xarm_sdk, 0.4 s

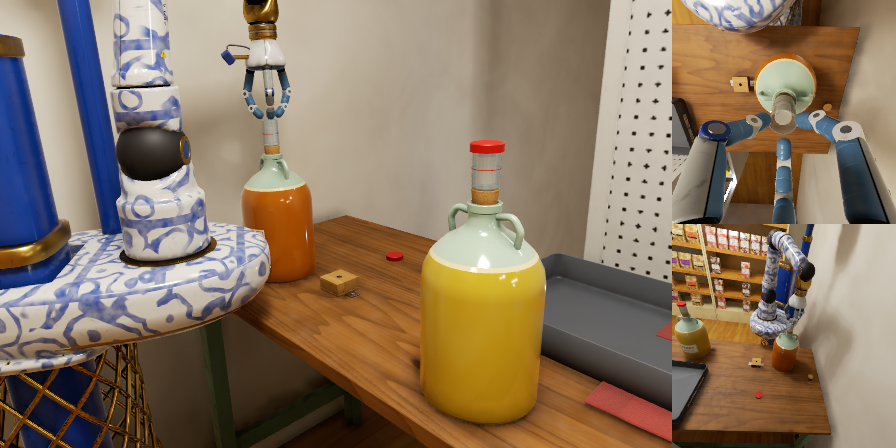R 265 282 1126, 0 -3 -100, 0 100 -3, 31, tips 0 -25 146, 21 11 146, -18 11 146. Base. Camera 205 -844 1208, 16 94 -30, 98 -19 -5
arm.set_servo_cartesian([265.4, 282.0, 1125.8, -178.3, 0.0, -180.0])
arm.set_gripper_position(184)
arm.move_thumb(0.0, -25.3, 146.4)
arm.move_index(20.9, 11.2, 146.3)
arm.move_middle(-18.3, 10.6, 146.0)
base.move(0.0, 0.0, 0.0)

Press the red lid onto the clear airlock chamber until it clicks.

arm.set_servo_cartesian([270.9, 282.4, 1128.7, -178.3, 0.0, -179.7])
arm.set_gripper_position(225)
arm.move_thumb(0.0, -27.7, 146.4)
arm.move_index(24.3, 13.9, 146.4)
arm.move_middle(-23.7, 14.0, 146.0)
base.move(0.1, 0.0, 0.0)
